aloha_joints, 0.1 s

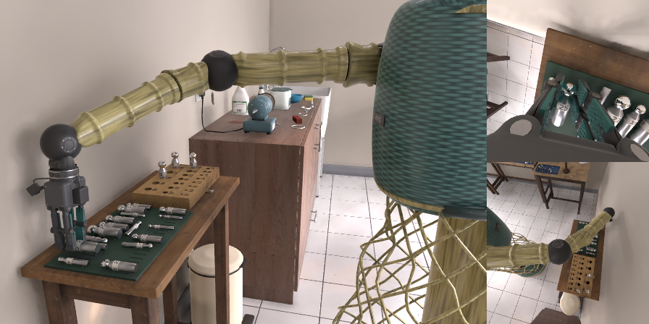R joints 90 6 68 50 110 68 59, 959 72 45, 0 13 -99, -32 -94 -12, 24. Torso joints 693. Camera 631 942 510, -9 -95 -31, -100 9 0
[1.568, 0.103, 1.189, 0.875, 1.918, 1.192, 1.033, 0.21, 0.693]

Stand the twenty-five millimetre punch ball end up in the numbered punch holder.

[1.658, 0.195, 1.141, 1.086, 1.835, 1.111, 1.161, 0.00, 0.693]
